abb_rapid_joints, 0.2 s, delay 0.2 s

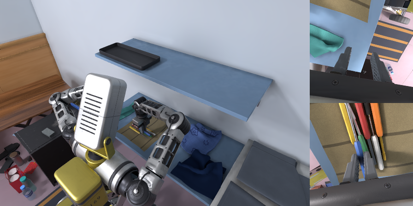R joints 114 -3 -106 85 -64 76 -7, 379 89 42, -1 -1 -100, 100 -2 -1, 12. L joints 100 78 -72 130 110 -109 -33, 296 296 111, 0 -1 -100, -100 -3 0, 41. Torso joints 186. Base. Camera -152 -477 873, 59 51 -63, 64 -76 -3
T_ROB_R: MoveAbsJ [113.7,-3.4,-106.4,85.4,-63.9,76.0,-7.1], vmax, fine, tool0;
T_ROB_R: g_MoveTo 11.8;
T_ROB_L: MoveAbsJ [99.5,78.0,-72.3,130.0,110.0,-108.9,-32.7], vmax, fine, tool0;
T_ROB_L: g_MoveTo 40.5;
Set_torso [186.4];
Set_base [0.0,0.0,0.0];

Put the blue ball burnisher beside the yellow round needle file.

T_ROB_R: MoveAbsJ [112.3,-4.2,-107.4,85.3,-65.1,74.6,-6.9], vmax, fine, tool0;
T_ROB_R: g_MoveTo 0.0;
Set_base [-0.1,0.0,0.0];
